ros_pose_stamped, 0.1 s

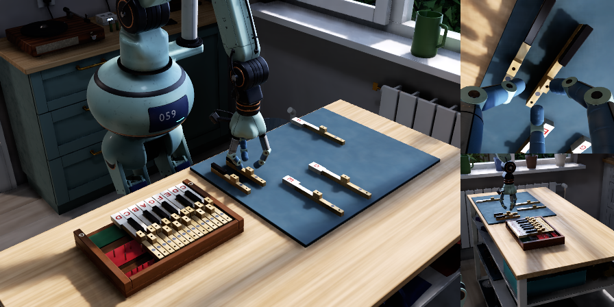R 433 -5 69, -1 -1 -100, 0 100 -1, 34, tips 0 -25 146, 21 13 147, -22 13 147. Base. Camera 1325 -843 837, -64 56 -52, 66 75 -1
pose: {position: {x: 0.4330, y: -0.0050, z: 0.0685}, orientation: {x: 0.000, y: -1.000, z: 0.003, w: 0.004}}
gripper: {position: 0.0345}
thumb: {thumb_x: 0.0000, thumb_y: -0.0254, thumb_z: 0.1465}
index: {index_x: 0.0214, index_y: 0.0129, index_z: 0.1467}
middle: {middle_x: -0.0220, middle_y: 0.0126, middle_z: 0.1469}
base: {forward: 0.0000, left: 0.0000, turn_left: 0.000}

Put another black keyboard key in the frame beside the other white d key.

pose: {position: {x: 0.4325, y: -0.0052, z: 0.0675}, orientation: {x: 0.001, y: -1.000, z: 0.000, w: 0.004}}
thumb: {thumb_x: 0.0000, thumb_y: -0.0256, thumb_z: 0.1467}
index: {index_x: 0.0219, index_y: 0.0133, index_z: 0.1468}
middle: {middle_x: -0.0220, middle_y: 0.0124, middle_z: 0.1470}
base: {forward: 0.0000, left: -0.0001, turn_left: 0.000}
